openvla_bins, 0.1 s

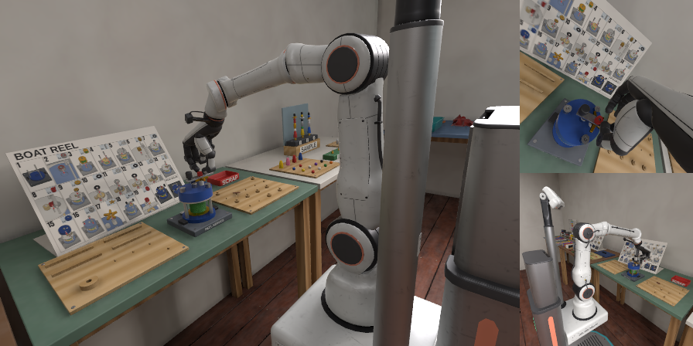R -201 1 967, 8 95 30, -73 -15 67, 11, tips 23 42 155, 25 86 155, 9 62 105, -14 57 94, -31 56 85. Base. Camera 426, -8 -95 -30

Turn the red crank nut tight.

125 129 124 128 128 128 20 128 128 128 128 129 128 128 128 128 128 128 128 128 128 128 128 128 128
